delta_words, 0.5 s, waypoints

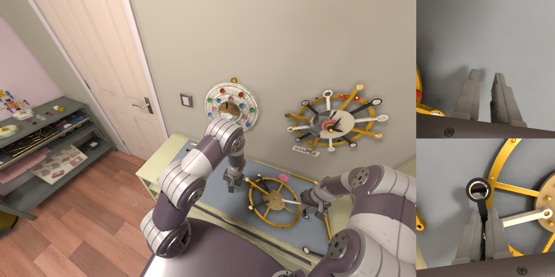R 482 733 248, 1 100 0, -95 1 31, 9. L 129 735 361, 1 100 -1, -89 1 46, 19. Base. Camera 1607, 0 71 71, 100 0 0

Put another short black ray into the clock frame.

R left 82 near 45 ccw 34 close 9 L left 127 up 3 away 85 ccw 42 tipleft 1 B501499501
